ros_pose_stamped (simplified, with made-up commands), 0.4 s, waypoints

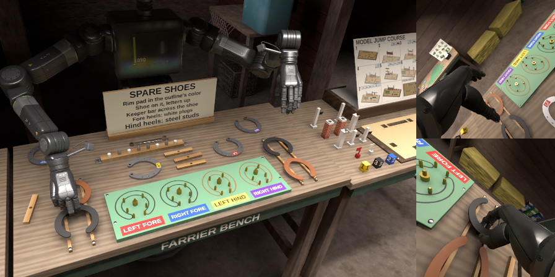R 534 -399 37, 0 0 -100, 100 3 0, 16, tips 15 31 124, 24 62 126, 6 62 125, -9 40 60, -21 39 54. L 515 361 303, 0 0 -100, -94 33 0, 96, tips 15 12 123, 21 -106 124, 4 -106 125, -13 -107 122, -28 -104 102. Base. Camera 1404 -367 920, -72 36 -59, 40 91 7
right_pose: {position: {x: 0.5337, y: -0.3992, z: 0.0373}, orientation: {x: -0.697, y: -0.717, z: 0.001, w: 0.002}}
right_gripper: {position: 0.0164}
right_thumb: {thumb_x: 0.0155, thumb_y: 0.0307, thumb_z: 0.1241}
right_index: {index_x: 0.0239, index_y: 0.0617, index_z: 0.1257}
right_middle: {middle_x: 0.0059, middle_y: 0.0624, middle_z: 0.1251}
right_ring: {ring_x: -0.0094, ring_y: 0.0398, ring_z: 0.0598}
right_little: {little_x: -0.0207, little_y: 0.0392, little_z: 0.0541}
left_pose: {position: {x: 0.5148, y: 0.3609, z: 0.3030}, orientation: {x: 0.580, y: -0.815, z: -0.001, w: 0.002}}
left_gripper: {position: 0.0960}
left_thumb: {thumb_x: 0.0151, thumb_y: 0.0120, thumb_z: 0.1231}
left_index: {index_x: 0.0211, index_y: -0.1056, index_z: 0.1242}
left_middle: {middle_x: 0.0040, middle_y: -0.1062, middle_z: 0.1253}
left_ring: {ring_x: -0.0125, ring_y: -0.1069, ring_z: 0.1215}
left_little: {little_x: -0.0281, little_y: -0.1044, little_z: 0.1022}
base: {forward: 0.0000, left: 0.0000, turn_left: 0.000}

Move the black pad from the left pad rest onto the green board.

right_pose: {position: {x: 0.5279, y: -0.3439, z: 0.0911}, orientation: {x: -0.700, y: -0.714, z: 0.001, w: 0.002}}
right_gripper: {position: 0.0017}
right_thumb: {thumb_x: 0.0171, thumb_y: 0.0499, thumb_z: 0.1174}
right_index: {index_x: 0.0223, index_y: 0.0508, index_z: 0.1222}
right_middle: {middle_x: 0.0058, middle_y: 0.0529, middle_z: 0.1212}
right_ring: {ring_x: -0.0104, ring_y: 0.0408, ring_z: 0.0573}
right_little: {little_x: -0.0206, little_y: 0.0397, little_z: 0.0523}
left_pose: {position: {x: 0.5148, y: 0.3610, z: 0.3030}, orientation: {x: 0.580, y: -0.815, z: -0.001, w: 0.002}}
base: {forward: 0.0001, left: 0.0001, turn_left: 0.000}
